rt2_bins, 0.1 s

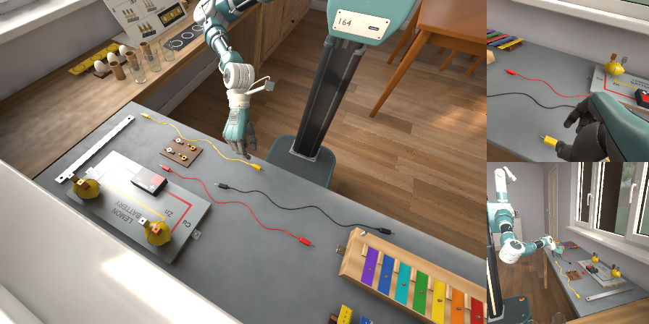R 439 -141 74, 1 44 -90, 100 -4 0, 12, tips 15 28 124, 16 66 125, 6 43 73, -10 40 65, -21 39 59. Base. Camera 829 16 636, -51 -24 -83, -44 90 1

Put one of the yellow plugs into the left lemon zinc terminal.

0 129 131 120 130 129 128 217 128 128 128 128 128 128 128 128 128 128 128 128 128 128 128 128 128 128
